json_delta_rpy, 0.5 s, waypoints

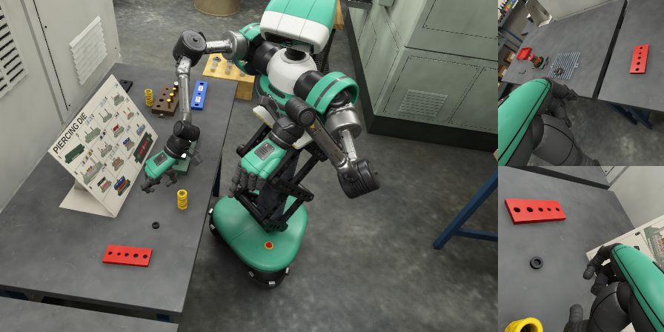R 605 44 952, 0 -1 -100, 100 -8 0, 22, tips 17 21 107, 17 73 108, 6 44 74, -9 40 66, -21 39 59. L 500 339 1189, 0 0 -100, -100 0 0, 72, tips 15 12 123, 16 -105 124, 6 -43 75, -10 -40 66, -21 -39 60. Base. Camera 930 758 1849, -50 -50 -70, -78 62 11

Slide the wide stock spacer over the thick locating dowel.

{"right": {"position": {"x": 52.3, "y": 54.0, "z": -61.3}, "rotation": {"roll": 0.8, "pitch": 0.4, "yaw": 18.0}, "grip": 0.24, "thumb": {"thumb_x": 0.0, "thumb_y": 0.2, "thumb_z": 0.0}, "index": {"index_x": 0.0, "index_y": 0.0, "index_z": -0.1}, "middle": {"middle_x": 0.0, "middle_y": 0.0, "middle_z": 0.1}, "ring": {"ring_x": 0.0, "ring_y": 0.1, "ring_z": -0.8}, "little": {"little_x": 0.2, "little_y": -0.1, "little_z": 0.0}}, "left": {"position": {"x": 0.2, "y": -0.1, "z": -0.1}, "grip": 0.74, "thumb": {"thumb_x": -0.1, "thumb_y": -0.3, "thumb_z": 0.1}, "index": {"index_x": 0.1, "index_y": -0.2, "index_z": 0.4}, "middle": {"middle_x": 0.0, "middle_y": 0.0, "middle_z": -0.1}, "ring": {"ring_x": -0.5, "ring_y": 0.5, "ring_z": 0.1}, "little": {"little_x": 0.2, "little_y": -0.1, "little_z": 0.0}}, "base": {"forward": -0.1, "left": 0.0, "turn_left": 0.0}}
